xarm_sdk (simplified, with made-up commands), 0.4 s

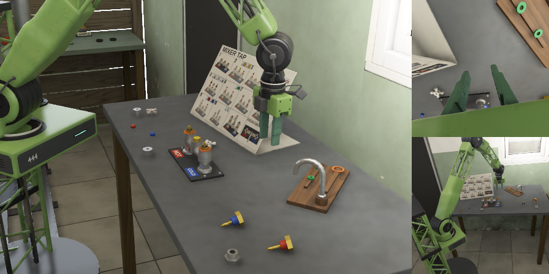R 802 181 74, -1 -1 -100, 82 -57 0, 43. Base. Camera 1212 -977 616, -42 81 -40, 89 46 0
arm.set_servo_cartesian([802.0, 181.3, 74.2, -180.0, 0.6, 55.5])
arm.set_gripper_position(349)
base.move(0.0, 0.0, 0.0)

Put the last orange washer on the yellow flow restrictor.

arm.set_servo_cartesian([903.9, 197.4, 58.0, -180.2, -0.1, 58.6])
base.move(0.0, 0.1, 0.0)
